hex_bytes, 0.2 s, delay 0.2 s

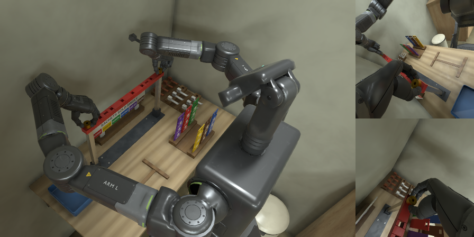R 10 812 1011, 1 100 0, 59 0 80, 19, tips 15 30 124, 24 66 125, 6 63 124, -10 43 56, -22 42 51. L -243 810 662, 1 100 1, -91 1 -41, 20, tips 15 -29 124, 23 -63 125, 6 -65 126, -11 -43 56, -22 -42 51. Base. Camera 1127, 8 74 66, 99 -11 0

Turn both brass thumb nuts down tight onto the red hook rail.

8008008008028077F8F428008008008008008008008008008008008008008008008047FE7FF800800800F1F7FA83C81480B7E880480D7DA80F800800800800800800800800800
